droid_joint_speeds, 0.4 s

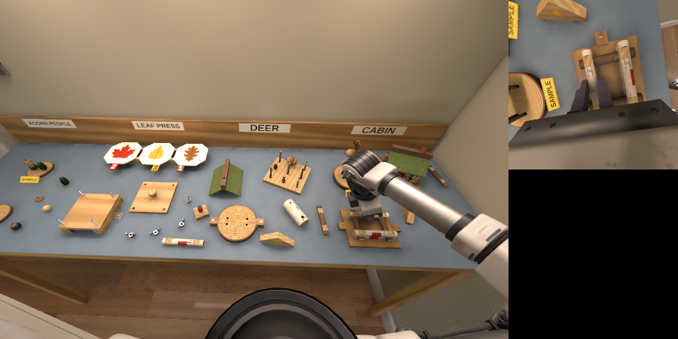R joints 73 94 -100 118 -113 91 121, 681 -206 36, 12 -41 -91, -97 -26 -1, 16. Torso joints 668. Base. Camera 246 23 600, 66 20 -73, 29 -96 0

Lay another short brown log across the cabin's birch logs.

[0.01, 0.02, 0.03, 0.01, 0.03, 0.01, -0.01, 0.76, 0.000, 0.000, 0.000, 0.000]
